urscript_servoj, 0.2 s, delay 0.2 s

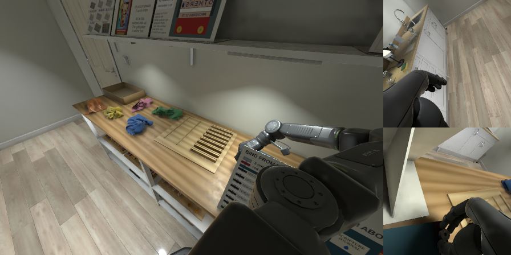R joints 83 118 -112 99 132 -58 -96, 161 -535 66, 0 0 -100, 59 81 0, 17, tips 14 31 124, 24 63 125, 6 63 125, -10 40 61, -21 40 55. L joints 97 94 -58 141 83 -105 70, 275 381 343, 0 0 -100, -87 -50 0, 96, tips 15 12 123, 21 -106 124, 4 -106 125, -13 -107 122, -28 -104 102. Torso joints 375. Base. Head -43 39. Camera 51 -59 619, 57 -53 -62, -68 -73 0
servoj([1.4418, 2.0664, -1.9550, 1.7312, 2.3015, -1.0071, -1.6759]) # right
rq_move(210) # right
set_thumb([0.014, 0.031, 0.124]) # right
set_index([0.024, 0.063, 0.125]) # right
set_middle([0.006, 0.063, 0.125]) # right
set_ring([-0.010, 0.040, 0.061]) # right
set_little([-0.021, 0.040, 0.055]) # right
servoj([1.6950, 1.6384, -1.0148, 2.4569, 1.4542, -1.8350, 1.2285]) # left
rq_move(0) # left
set_thumb([0.015, 0.012, 0.123]) # left
set_index([0.021, -0.106, 0.124]) # left
set_middle([0.004, -0.106, 0.125]) # left
set_ring([-0.013, -0.107, 0.122]) # left
set_little([-0.028, -0.104, 0.102]) # left
set_torso([0.375])
set_base([0.000, 0.000, 0.0000])
set_head([-0.7532, 0.6726])

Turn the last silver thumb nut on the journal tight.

servoj([1.4461, 1.8647, -1.9249, 1.5908, 2.2113, -1.3859, -2.1266]) # right
rq_move(194) # right
set_thumb([0.014, 0.028, 0.124]) # right
set_index([0.024, 0.066, 0.125]) # right
set_middle([0.005, 0.065, 0.125]) # right
set_ring([-0.010, 0.040, 0.062]) # right
set_little([-0.021, 0.040, 0.056]) # right
servoj([1.6956, 1.6400, -1.0142, 2.4578, 1.4553, -1.8347, 1.2280]) # left
set_base([0.000, 0.000, -0.0001])
set_head([-0.7506, 0.6718])
